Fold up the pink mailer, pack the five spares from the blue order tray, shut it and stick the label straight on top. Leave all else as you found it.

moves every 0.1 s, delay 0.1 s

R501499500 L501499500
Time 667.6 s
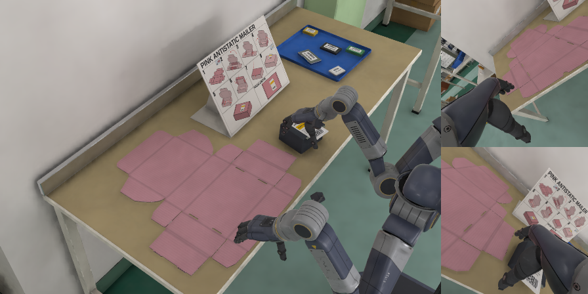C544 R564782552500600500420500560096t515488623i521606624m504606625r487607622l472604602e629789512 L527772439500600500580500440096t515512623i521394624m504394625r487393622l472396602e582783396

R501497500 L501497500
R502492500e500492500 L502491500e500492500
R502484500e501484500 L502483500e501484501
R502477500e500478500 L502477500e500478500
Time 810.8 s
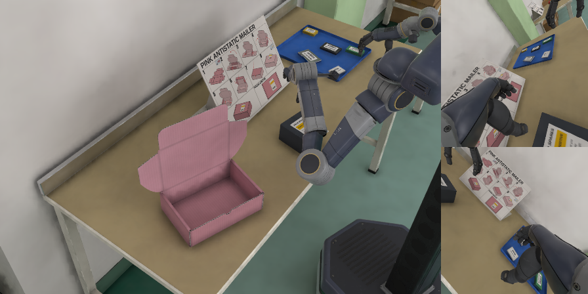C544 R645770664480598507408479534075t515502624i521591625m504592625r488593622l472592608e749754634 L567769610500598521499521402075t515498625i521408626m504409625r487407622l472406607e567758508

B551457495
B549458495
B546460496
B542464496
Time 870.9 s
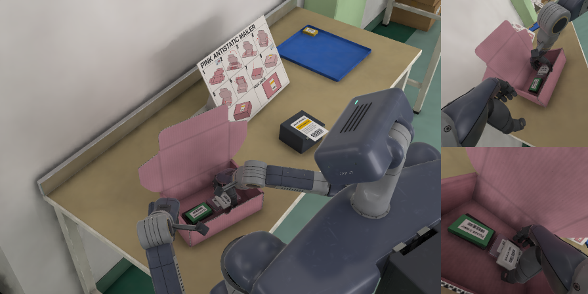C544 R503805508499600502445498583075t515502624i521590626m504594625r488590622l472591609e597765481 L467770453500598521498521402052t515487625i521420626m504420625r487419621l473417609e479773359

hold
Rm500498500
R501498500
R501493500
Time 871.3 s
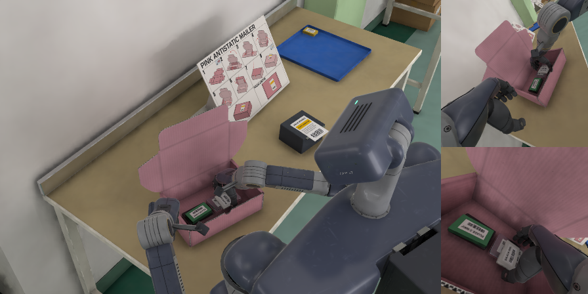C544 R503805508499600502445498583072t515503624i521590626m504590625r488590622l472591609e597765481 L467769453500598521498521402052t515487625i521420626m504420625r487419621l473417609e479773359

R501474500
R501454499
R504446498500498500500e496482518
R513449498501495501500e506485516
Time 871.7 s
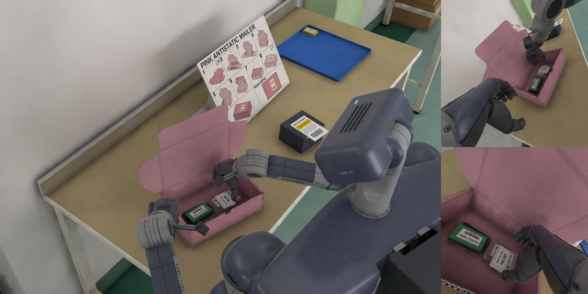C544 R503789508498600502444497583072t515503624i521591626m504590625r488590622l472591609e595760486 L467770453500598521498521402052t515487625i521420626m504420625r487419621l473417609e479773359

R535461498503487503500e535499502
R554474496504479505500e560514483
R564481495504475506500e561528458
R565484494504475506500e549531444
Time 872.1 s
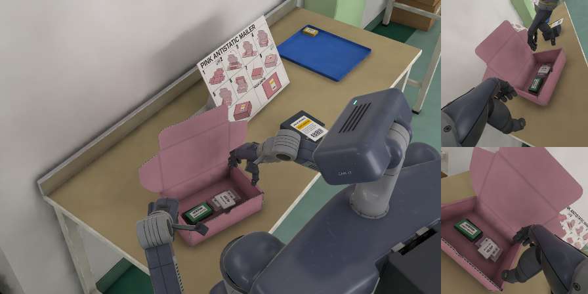C544 R523776507491599506424489564072t515503624i521591626m504590625r488590622l472591609e616766479 L467769453500598521498521402052t515487625i521420626m504420625r487419621l473417609e479773359

R563484495505475506500e542521447
R559485496505476506500
R539490497503484504500
R515496499
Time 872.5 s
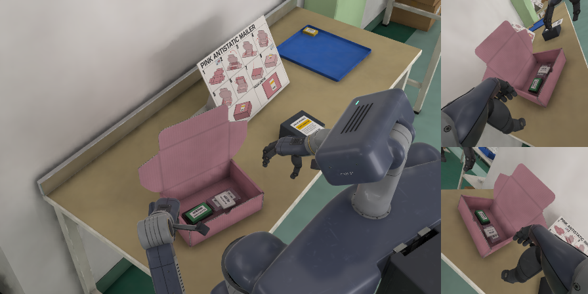C544 R546769506480598508409478536072t515503624i521591626m504590625r488590622l472591609e631772460 L467769453500598521498521402052t515487625i521420626m504420625r487419621l473417609e479773359

hold
hold
hold
hold
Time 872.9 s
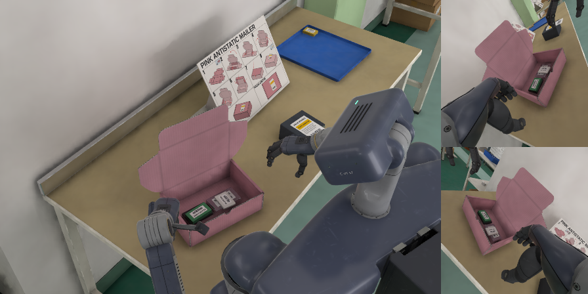C544 R546769506481598508409479536072t515503624i521591626m504590625r488590622l472591609e631772461 L467770453500598521498521402052t515487625i521420626m504420625r487419621l473417609e479773359

hold
R501500498
hold
hold
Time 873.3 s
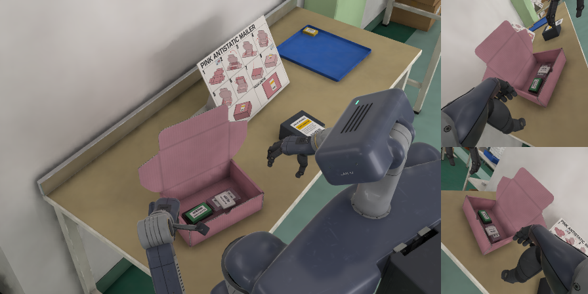C544 R546770506481598508409479536072t515503624i521591626m504590625r488590622l472591609e631772460 L467769453500598521498521402052t515487625i521420626m504420625r487419621l473417609e479773359

hold
B501496499
B502490498
B504482497
B506474495
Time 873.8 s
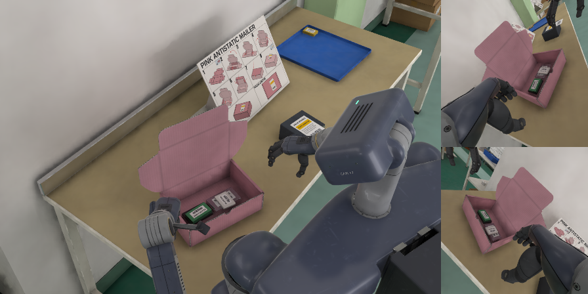C544 R548769507481598508409479536072t515503624i521591626m504590625r488590622l472591609e635772463 L469770455501598521498521402052t515487625i521420626m504420625r487419621l473417609e482773363

B507467493
B508460492
B510454491
B511448490
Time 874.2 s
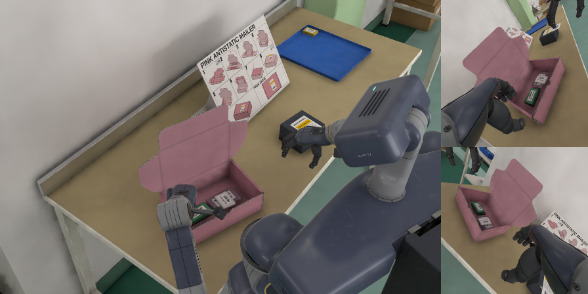C544 R562769520481598508410479538072t515503624i521591626m504590625r488590622l472591609e649772474 L482770469501598521495521402052t515487625i521420626m504420625r487419621l473417609e493773377

B512444489
B512439488
B513436487
B514433486
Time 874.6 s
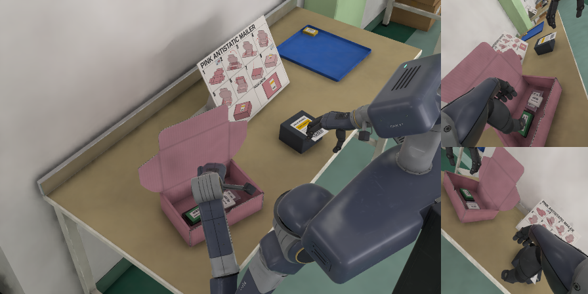C544 R585770538481598509411479541072t515503624i521591626m504590625r488590622l472591609e671772490 L503770490502598521492521403052t515487625i521420626m504420625r487419621l473417609e512773399

B514432486
B514431486
B514431486
B514432487
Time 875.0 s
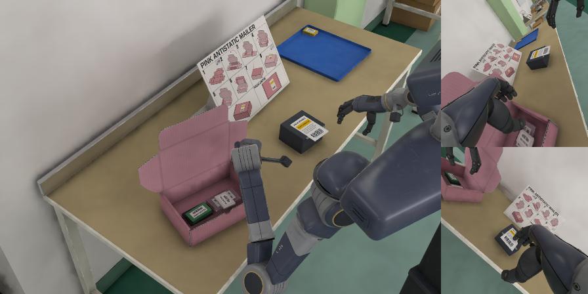C544 R613770559482598510413479545072t515503624i521591626m504590625r488590622l472591609e697772507 L529770515502598521488521403052t515487625i521420626m504420625r487419621l473417609e534773423

B514434487
B513437487
B512440488
B512445489
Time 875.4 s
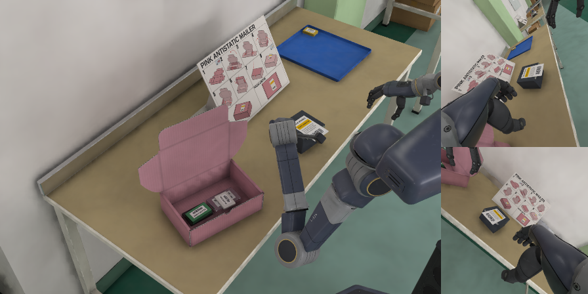C544 R641770578482598510415479548072t515503624i521591626m504590625r488590622l472591609e722772522 L555769537503598520484521403052t515487625i521420626m504420625r487419621l473417609e556773445

B511450490
B509456491
B508462493
B507470494
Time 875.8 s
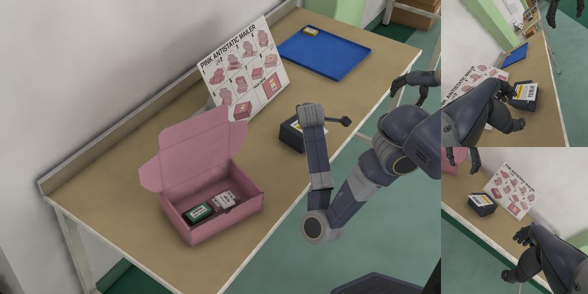C544 R664770592482598511417479551072t515503624i521591626m504590625r488590622l472591609e739772532 L577769554504598520481521404052t515487625i521420626m504420625r487419621l473417609e572773459

B505477495
B503484497
B502492499
B502497499
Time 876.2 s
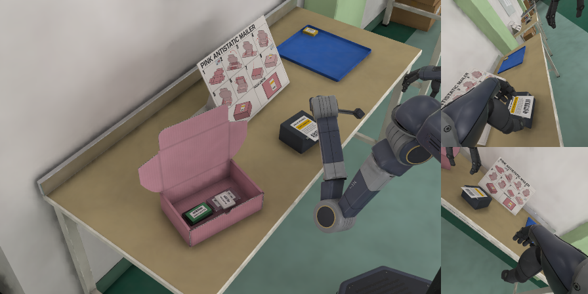C544 R671770597482598511417479552072t515503624i521591626m504590625r488590622l472591609e746772536 L584769559504598520480521404052t515487625i521420626m504420625r487419621l473417609e578773465

B506497499
B513494498
B520491496
B526487495
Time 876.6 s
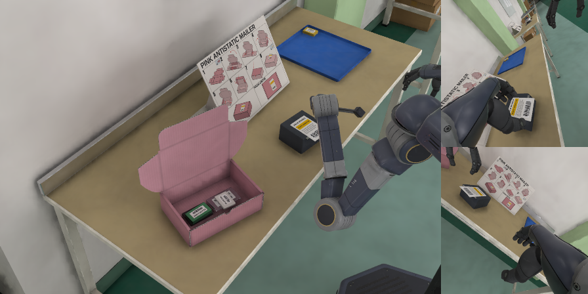C544 R671769600482598512417479552072t515503624i521591626m504590625r488590622l472591609e747772541 L584769563504598521480521404052t515487625i521420626m504420625r487419621l473417609e578773471

B531484494
B537481493
B542478492
B546476492
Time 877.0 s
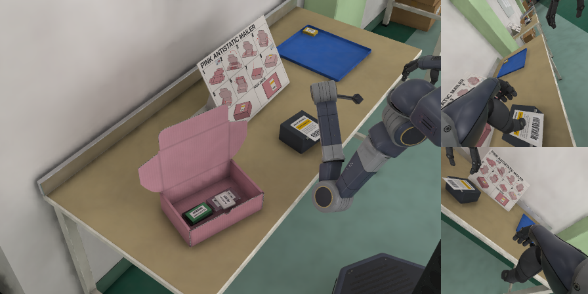C544 R675769617483598512418479554072t515503624i521591626m504590625r488590622l472591609e750772558 L587769582505598520478521405052t515487625i521420626m504420625r487419621l473417609e579773491

B550475491
B554473490
B558470489
B560469489
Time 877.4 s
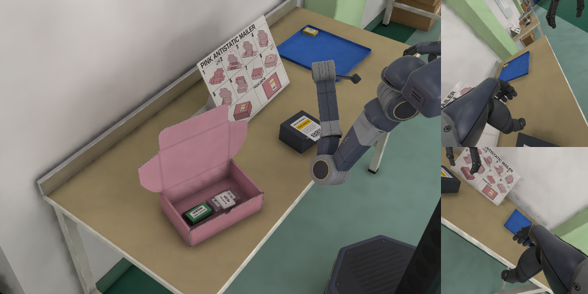C544 R681769642483598512420479556072t515503624i521591626m504590625r488590622l472591609e754772581 L592769609505598520475521405052t515487625i521420626m504420625r487419621l473417609e582773520

B561469488
B562468488
B563467488
B563468488
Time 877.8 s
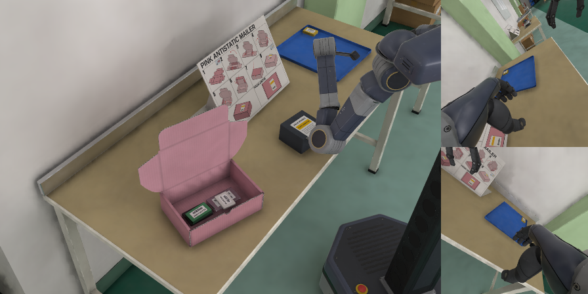C544 R689769672483598513422479559072t515503624i521591626m504590625r488590622l472591609e760772609 L599769643506598520471521406052t515487625i521420626m504420625r487419621l473417609e586773553

B562469488
B560469489
B558470490
B555472490
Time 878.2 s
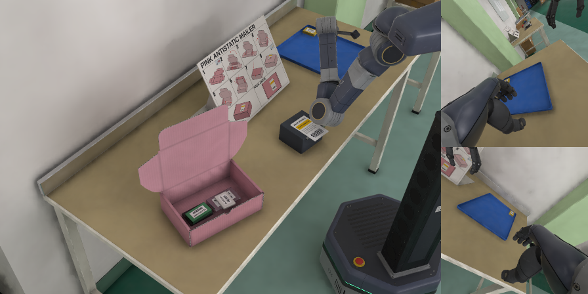C544 R700770705484598513424479562072t515503624i521591626m504590625r488590622l472591609e767772635 L608770679507598520468521408052t515487625i521420626m504420625r487419621l473417609e591773586

B552474490
B548475491
B543478492
B538481493
